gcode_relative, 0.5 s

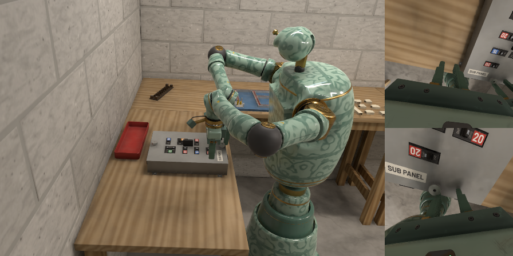R 342 -42 937, 1 0 -100, 50 -87 0, 35. L 410 191 1012, 0 0 -100, 0 -100 0, 22. Base. Camera 505 1212 1661, -2 -88 -47, -100 0 4

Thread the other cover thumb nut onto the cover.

T1 G91 G1 X20.2 Y25.3 Z0.4 A0.0 B0.0 C0.0 S35.5
